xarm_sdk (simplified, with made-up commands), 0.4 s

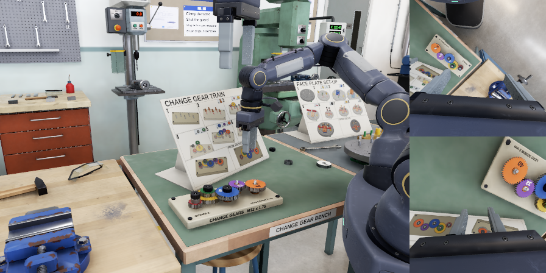R 477 -176 124, 0 1 -100, 15 99 1, 40. L 402 193 417, 0 0 -100, 0 100 0, 110. Base. Camera 206 764 449, 40 -87 -29, -91 -42 1
right.set_servo_cartesian([476.7, -175.7, 124.2, 179.7, -0.2, 171.6])
right.set_gripper_position(312)
left.set_servo_cartesian([401.8, 192.8, 417.5, -180.0, -0.1, -180.0])
left.set_gripper_position(850)
base.move(0.0, 0.0, 0.0)

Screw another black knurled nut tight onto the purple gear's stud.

right.set_servo_cartesian([475.8, -282.9, 120.8, 180.0, -0.2, 186.8])
left.set_servo_cartesian([401.9, 192.5, 417.6, -180.0, -0.2, -180.0])
base.move(0.1, 0.0, 0.0)
